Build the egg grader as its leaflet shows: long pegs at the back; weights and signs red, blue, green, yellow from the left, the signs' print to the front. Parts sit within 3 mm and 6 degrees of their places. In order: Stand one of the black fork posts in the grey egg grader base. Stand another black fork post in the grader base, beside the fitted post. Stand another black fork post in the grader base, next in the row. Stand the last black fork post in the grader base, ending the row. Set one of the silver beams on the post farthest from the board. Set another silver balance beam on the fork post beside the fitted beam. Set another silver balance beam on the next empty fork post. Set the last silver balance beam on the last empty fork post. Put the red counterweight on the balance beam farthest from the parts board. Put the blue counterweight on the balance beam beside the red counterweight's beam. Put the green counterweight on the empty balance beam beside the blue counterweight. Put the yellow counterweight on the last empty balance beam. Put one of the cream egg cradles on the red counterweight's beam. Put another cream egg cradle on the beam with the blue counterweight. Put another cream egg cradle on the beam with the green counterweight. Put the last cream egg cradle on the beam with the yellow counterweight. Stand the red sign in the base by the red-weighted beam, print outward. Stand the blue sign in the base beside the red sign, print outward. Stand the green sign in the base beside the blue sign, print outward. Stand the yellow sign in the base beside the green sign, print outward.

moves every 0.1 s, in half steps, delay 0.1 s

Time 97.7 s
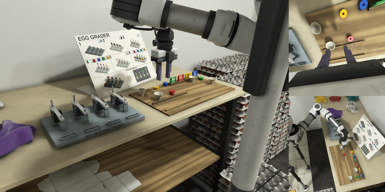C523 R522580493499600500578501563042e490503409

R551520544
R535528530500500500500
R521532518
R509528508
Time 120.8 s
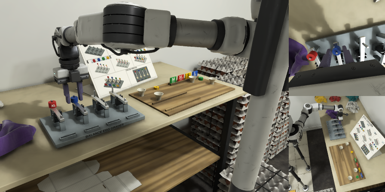C523 R435587446501600499581500559036e489512377

R548442536
R572460555
R586482564
R591498571
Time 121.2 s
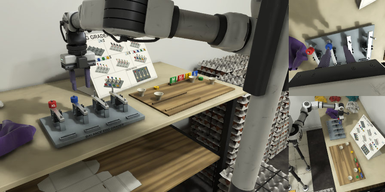C523 R443576453500600499581500559042e490505378

R593500571500498500500
R593502571
R594504570e495498541
R591504571e495502546
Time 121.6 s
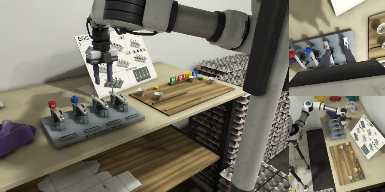C523 R461576467500600499580501560042e490503383

R593504571501498498500
R591502571
R592502569
R592504569
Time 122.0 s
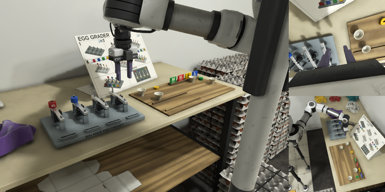C523 R480576482500600499579500561042e489502393

R594504570
R593504571
R591504571500498500500
R591504571
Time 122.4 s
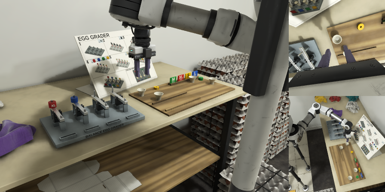C523 R499577496500600499579500561042e491502408

R591502571
R593502571
R593504571
R591504571
